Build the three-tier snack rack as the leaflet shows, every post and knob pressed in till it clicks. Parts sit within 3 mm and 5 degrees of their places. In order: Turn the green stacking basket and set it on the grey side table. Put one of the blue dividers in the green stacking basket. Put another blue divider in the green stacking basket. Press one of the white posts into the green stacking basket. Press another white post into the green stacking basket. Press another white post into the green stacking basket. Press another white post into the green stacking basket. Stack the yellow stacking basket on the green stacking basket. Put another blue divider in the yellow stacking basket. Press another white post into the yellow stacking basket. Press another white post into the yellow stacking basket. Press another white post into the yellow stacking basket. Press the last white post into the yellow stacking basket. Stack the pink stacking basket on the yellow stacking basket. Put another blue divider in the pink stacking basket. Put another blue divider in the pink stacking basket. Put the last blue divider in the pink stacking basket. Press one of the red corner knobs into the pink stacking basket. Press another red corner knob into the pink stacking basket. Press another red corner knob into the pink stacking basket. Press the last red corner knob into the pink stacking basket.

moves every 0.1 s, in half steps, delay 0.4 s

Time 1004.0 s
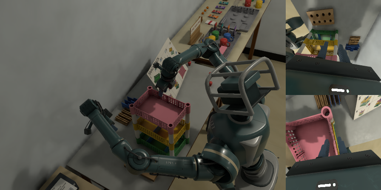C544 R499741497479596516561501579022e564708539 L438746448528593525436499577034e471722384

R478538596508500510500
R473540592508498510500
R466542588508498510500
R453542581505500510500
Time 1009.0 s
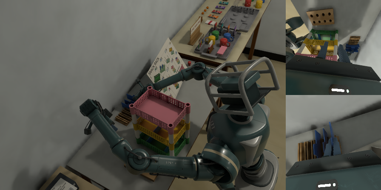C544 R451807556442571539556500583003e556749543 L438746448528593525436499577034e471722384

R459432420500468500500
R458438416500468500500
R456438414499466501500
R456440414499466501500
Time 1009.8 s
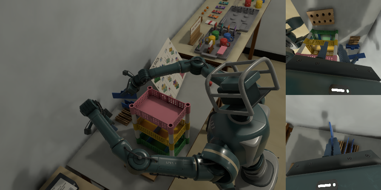C544 R437772528430571507510500599003e551734538 L438746448528593524436499577034e471722384

R518426424500466503500
R548428438499468501500
R570432450500468500500
R583436459500468500500
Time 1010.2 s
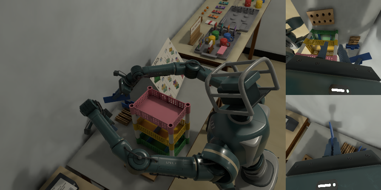C544 R430758509431571490486500599003e542731527 L438746448528593524436499577034e471722384

R587440463500466500500
R590440466500466500500
R590442466500466497500
R593442466500466497500
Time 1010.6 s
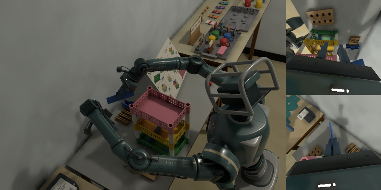C544 R441743496434570473462500593003e546725530 L438746448528593525436499577034e471722384

R593450466500468500500
R588476469500470500500e532498527
R577506472501472499500e530508527
R550530484500478497500
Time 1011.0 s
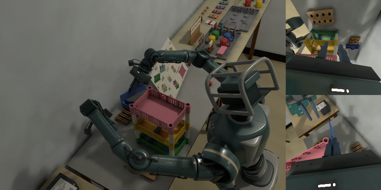C544 R460730488443571458440500580003e554722538 L438746448528593525436499577034e471722384

R522542493499484499500
R506530497
hold
R500500500501500499500
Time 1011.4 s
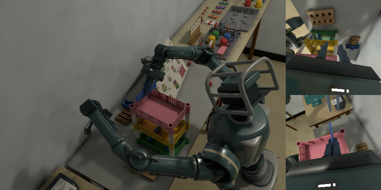C544 R478726481453571447424499565003e561721543 L438746448528593525436499577034e471722384

hold
hold
hold
R500516503
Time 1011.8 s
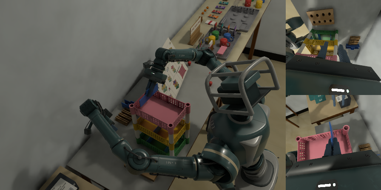C544 R479731481457571444421500561003e562725546 L438746448528593525436499577034e471722384

R500532503
R500544503
R500546500
R500530500
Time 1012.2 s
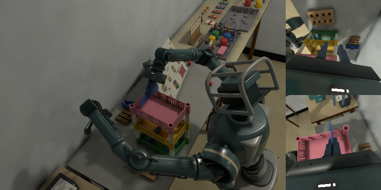C544 R479731481457571444421500561003e562725545 L438746448528593525436499577034e471722384

hold
hold
hold
R500476500
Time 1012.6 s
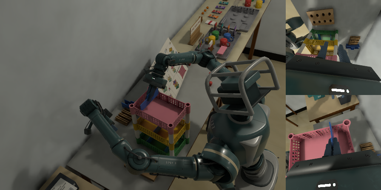C544 R479740481457571444421500561003e563730547 L438746448528593525436499577034e471722384

R500462500
R500490500
R499532501
R499550501
R500550500
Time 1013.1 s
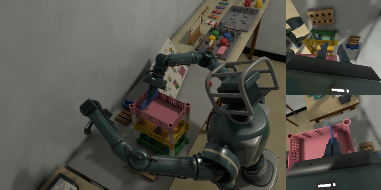C544 R479739481457571444421500561003e563729547 L438746448528593524436499577034e471722384

R500542500
R500530500
R500516500
hold
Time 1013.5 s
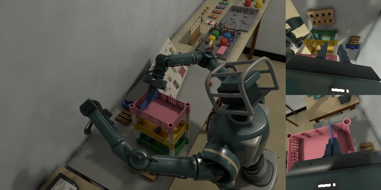C544 R479742481457571444421500561003e564731548 L438746448528593524436499577034e471722384

hold
R500504500500500500517
hold
hold
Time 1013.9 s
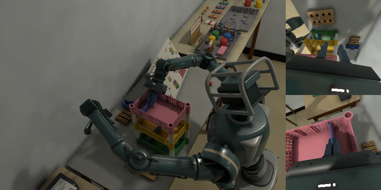C544 R479749481457571444421500561003e564735549 L438746448528593525436499577034e471722384

hold
R500492500
R499460501
R497426503501502499500
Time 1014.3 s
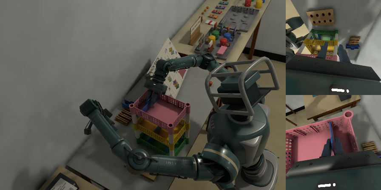C544 R479749481457571444421500561018e564735549 L438746448528593524436499577034e471722384

R491414510503514497500
R478422521503528497500
R458464540504536496500e496456483
R442508555504536496500e491478486
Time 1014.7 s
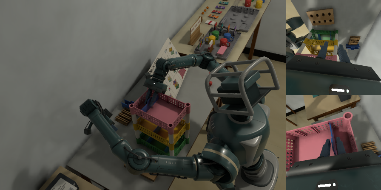C544 R479746481457571444421500561020e564733548 L438746448528593524436499577034e471722384

R436538561504536496500e491498492
R440552557503536497500
R443558556503536497500
R446560559503534494500
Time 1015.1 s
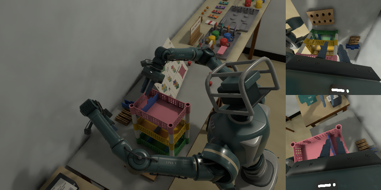C544 R474731486450573454433500574020e562722544 L438746448528593525436499577034e471722384

R452560562503534494500
R459560566503536494500
R466558570503536494500
R472560572501536496500
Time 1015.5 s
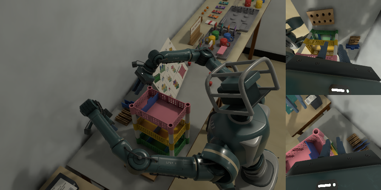C544 R461741500442576471455500589020e560723543 L438746448528593525436499577034e471722384

R479558576501536496500
R487558580500536494500
R491558578500536494500
R492560577501536493500
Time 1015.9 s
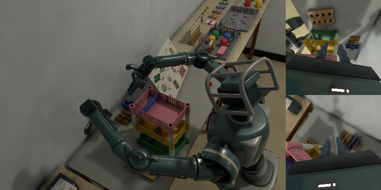C544 R452754514440579488480500598020e556726541 L438746448528593525436499577034e471722384

R492566571500534494500
R493570564500534494500
R495578553500536494500
R498584541497536494500
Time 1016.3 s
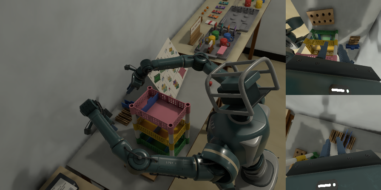C544 R449767531442582504507501600020e555730541 L438746448528593525436499577034e471722384

R500586527497534494500
R501580517498530496500
R502566507500524497500
R502548504500518497500
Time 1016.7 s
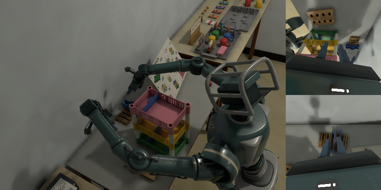C544 R447783545449584518533500594020e551736539 L438746448528593525436499577034e471722384

R501524501500510497500
hold
R500500500
hold
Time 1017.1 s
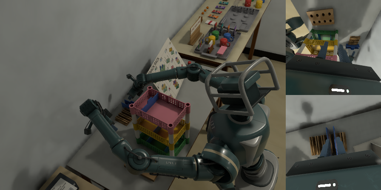C544 R448800549457586527554500584020e547744534 L438746448528593524436499577034e471722384

hold
hold
R500520500
R499540501
R499548501
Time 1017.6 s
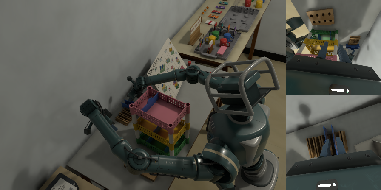C544 R448803550459587529557500582020e545745533 L438746448528593525436499577034e471722384

R500544500501500501500
R500536500
R500528500
R500514500
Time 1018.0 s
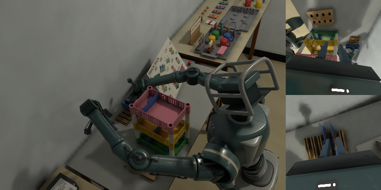C544 R448809550459587528557500582020e545748532 L438746448528593525436499577034e471722384

hold
hold
R500500500500500500480
hold
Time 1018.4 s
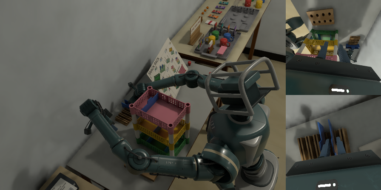C544 R448816550459586529557500582020e544752531 L438746448528593525436499577034e471722384

hold
hold
hold
hold
R500494500
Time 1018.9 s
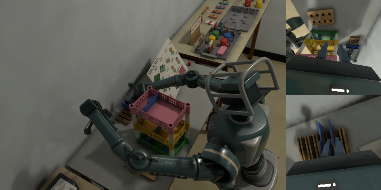C544 R448816550459586529557500582010e544752531 L438746448528593525436499577034e471722384

R500470500
R500442500
R500416497500488500500
R498402496500474500500
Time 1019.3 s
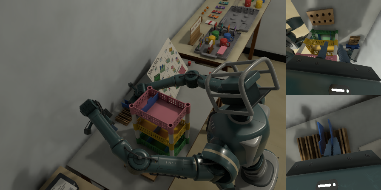C544 R448816550459586529557500582003e544752531 L438746448528593525436499577034e471722384

R499394499499470501500
R498396496499470499500
R500396494499470499500
R498396496500468500500
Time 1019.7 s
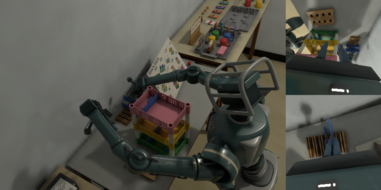C544 R448802549457586527552499585003e546746533 L438746448528593525436499577034e471722384

R500396497500468500500
R500396494500470500500
R500396494500470500500
R501398490500470500500
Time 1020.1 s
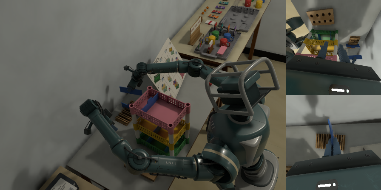C544 R447779549452587516531500595003e549737536 L438746448528593525436499577034e471722384

R509404478501470501500
R521410462501468501500
R534426445500470500500
R545446427500470500500
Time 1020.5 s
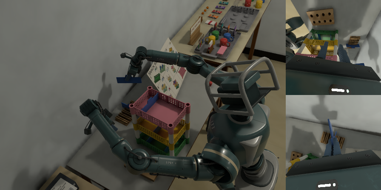C544 R447756548450587504509500600003e547727532 L438746448528593524436499577034e471722384

R553466415500470500500e547484546
R557478411500470500500
R557486408499470499500
R557488408499470499500
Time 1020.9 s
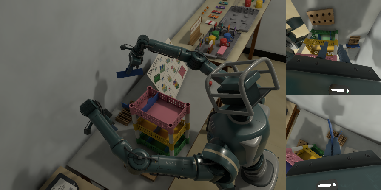C544 R453738538450586493486500599003e548719530 L438746448528593525436499577034e471722384

R557488408499470499500
R557486408500468500500
R555486410500470500500
R555486410499470499500
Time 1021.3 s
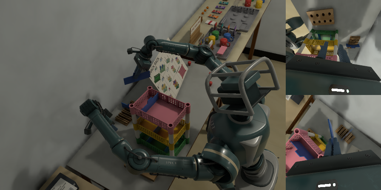C544 R464733518453586482463500593003e558716539 L438746448528593525436499577034e471722384

R557486411499470499500
R557490411501470499500
R553496415501472499500
R545504427499474499500e495494493
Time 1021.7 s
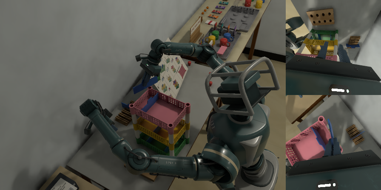C544 R477730498458586472443499582003e562716541 L438746448528593525436499577034e471722384

R532518450499480499500
R520526469500486500500
R508518485500492500500
R503506497
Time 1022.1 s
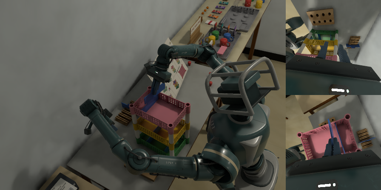C544 R488728479466587464427500568003e561714540 L438746448528593525436499577034e471722384

hold
hold
hold
hold
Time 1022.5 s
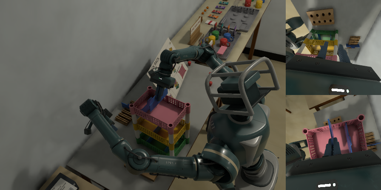C544 R492732473469587461421500561003e561715540 L438746448528593525436499577034e471722384

hold
R499500501
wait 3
R499512499
R498528496499500501500
R498540496
R499544499
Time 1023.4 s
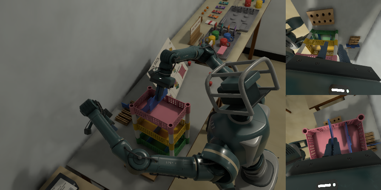C544 R492732473470587461421500561003e561716540 L438746448528593525436499577034e471722384

R500530500
hold
hold
hold
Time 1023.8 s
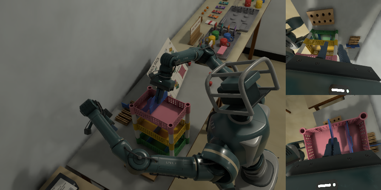C544 R492737473469586460421500561003e561718542 L438746448528593525436499577034e471722384

R500476500
R500462500
R500490500
R500530500
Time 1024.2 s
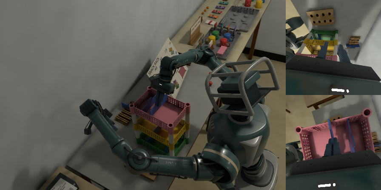C544 R492741473469586460421500561003e561720543 L438746448528593525436499577034e471722384

R500550500
R500550500
R500542500
R500530500
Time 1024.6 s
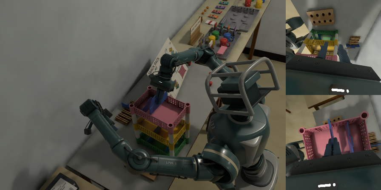C544 R492738473469586460421500561003e561719542 L438746448528593525436499577034e471722384

R500516500
hold
hold
R500504500500502500517
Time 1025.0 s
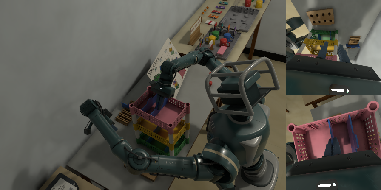C544 R492748473469586460421500561003e561724544 L438746448528593525436499577034e471722384

hold
hold
hold
R500492500
R500460500
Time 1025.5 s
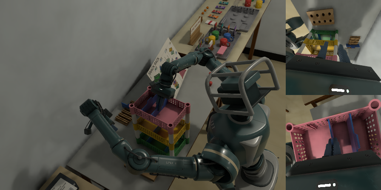C544 R492749473469586461421499561004e561724544 L438746448528593525436499577034e471722384

R500428500
R501426499
R500440500
R500452500
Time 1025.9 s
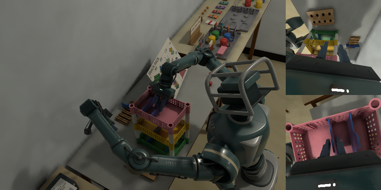C544 R492749473469586461421499562020e561724544 L438746448528593525436499577034e471722384

R500462500
R500480500
hold
R500500500
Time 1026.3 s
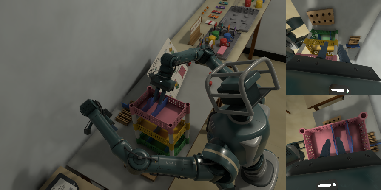C544 R492735473469586461421499562020e560718541 L438746448528593525436499577034e471722384

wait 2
R500492500e503488500 L500492500e500490500
R500476500e503472500 L500478500e500474500
R500462500e500460500 L500462500e500462500
R500452500e499454499 L500450500e500454503
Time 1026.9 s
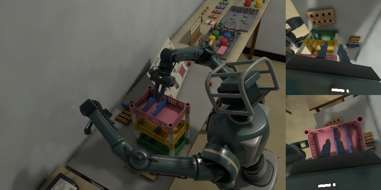C544 R492729473469586461421499562020e560715540 L438746448528593525436499577034e471722384

R499448499e498452496 L500446500e502450504
R500454500e500456497 L500454500e500456503
R500458500e500460500 L500458500e500460500
R500460500e500460500 L500460500e500460500
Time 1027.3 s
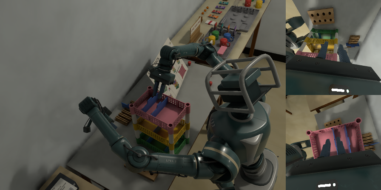C544 R492724473469586461421499562020e560710539 L438741448528593525436499577034e471717384

R500462500e500460500 L500462500e500460500
R500462500e500462500 L500462500e500462500
R500466500e500464503 L500466500e499464499
R500480500e502472504 L500480500e497472494
